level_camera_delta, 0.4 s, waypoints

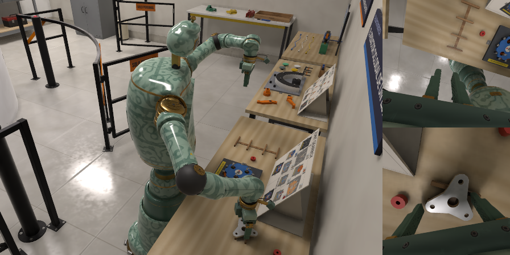R 243 942 751, 0 100 0, 7 0 -100, 94. L 313 618 1403, 0 100 0, -36 0 -93, 22. Base. Camera 968, 2 54 84, 100 -4 0

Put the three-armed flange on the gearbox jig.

R500501500500499500478 L500500500 B500500500
